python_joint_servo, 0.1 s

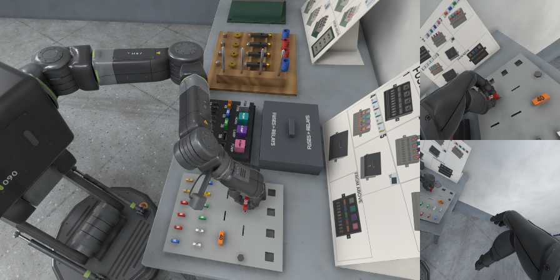R joints 143 51 -84 117 -80 98 -113, 396 -185 322, 0 0 -100, 100 0 0, 96, tips 15 -12 123, 21 106 124, 4 106 125, -13 107 122, -28 104 102. L joints 89 39 -81 100 46 -85 77, 597 172 31, 3 0 -100, -96 -27 -3, 4, tips 14 -37 124, 24 -55 126, 6 -56 125, -10 -41 63, -21 -40 56. Torso joints 189. Base. Camera 663 -86 655, -30 51 -81, 90 43 -6
right.servo_j([2.503, 0.896, -1.470, 2.046, -1.401, 1.713, -1.974])
right.gripper.move(0.096)
right.move_thumb(0.015, -0.012, 0.123)
right.move_index(0.021, 0.106, 0.124)
right.move_middle(0.004, 0.106, 0.125)
right.move_ring(-0.013, 0.107, 0.122)
right.move_little(-0.028, 0.104, 0.102)
left.servo_j([1.560, 0.674, -1.410, 1.748, 0.795, -1.477, 1.341])
left.gripper.move(0.004)
left.move_thumb(0.014, -0.037, 0.124)
left.move_index(0.024, -0.055, 0.126)
left.move_middle(0.006, -0.056, 0.125)
left.move_ring(-0.010, -0.041, 0.063)
left.move_little(-0.021, -0.040, 0.056)
torso.move(0.189)
base.move(0.000, 0.000, 0.000)

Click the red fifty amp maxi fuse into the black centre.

right.servo_j([2.503, 0.896, -1.471, 2.047, -1.401, 1.713, -1.973])
left.servo_j([1.621, 0.702, -1.395, 1.778, 0.857, -1.514, 1.320])
left.gripper.move(0.000)
left.move_thumb(0.017, -0.056, 0.117)
left.move_index(0.021, -0.044, 0.122)
left.move_middle(0.005, -0.047, 0.121)
left.move_ring(-0.010, -0.041, 0.060)
left.move_little(-0.020, -0.040, 0.055)
